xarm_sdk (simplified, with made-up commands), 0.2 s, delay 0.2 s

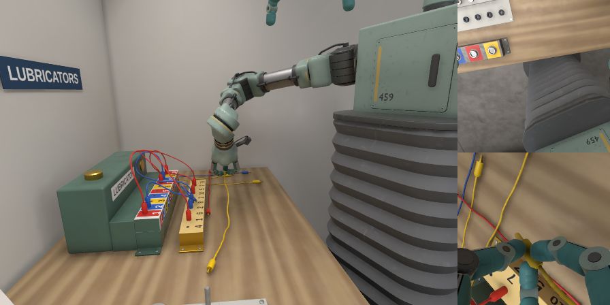R 346 -451 99, -23 -54 -81, 33 74 -59, 11, tips 0 -18 146, 10 -1 141, -13 2 144. L 382 -22 519, 0 0 -100, 0 -100 0, 142, tips 0 82 147, 71 -41 147, -71 -41 147. Base. Camera 688 376 384, -39 -89 -23, -91 40 -3
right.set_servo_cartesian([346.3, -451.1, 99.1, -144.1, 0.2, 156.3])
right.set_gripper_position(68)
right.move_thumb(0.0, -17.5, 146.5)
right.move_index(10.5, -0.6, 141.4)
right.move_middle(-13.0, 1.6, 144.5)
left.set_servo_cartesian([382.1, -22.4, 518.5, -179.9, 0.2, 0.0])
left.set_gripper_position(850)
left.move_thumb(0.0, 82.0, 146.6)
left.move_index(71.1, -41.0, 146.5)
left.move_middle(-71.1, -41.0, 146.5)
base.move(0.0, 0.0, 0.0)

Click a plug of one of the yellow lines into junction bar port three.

right.set_servo_cartesian([356.6, -426.0, 113.5, -164.0, 0.1, 137.2])
right.set_gripper_position(0)
right.move_thumb(0.0, -15.8, 145.8)
right.move_index(-7.4, -3.4, 131.5)
right.move_middle(6.0, -2.4, 134.4)
left.set_servo_cartesian([382.0, -22.6, 518.6, -180.0, 0.2, 0.0])
